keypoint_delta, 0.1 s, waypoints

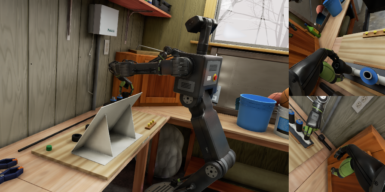R 92 254 1871, 0 100 0, -100 0 8, 35, tips 15 22 124, 24 72 126, 6 72 126, -10 40 66, -22 39 60. L -93 404 1669, -1 100 -1, -94 -2 -35, 55, tips 16 -12 125, 24 -83 125, 7 -83 125, -10 -43 56, -22 -42 51. Base. Camera 584, 3 24 97, 99 -12 0

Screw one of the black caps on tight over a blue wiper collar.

R501500498494500500502500500t500500500m500500500r500500500l501501499 L499500497528500462476500542t500501500i500501500m500501500r500502506l500501504 B500500500
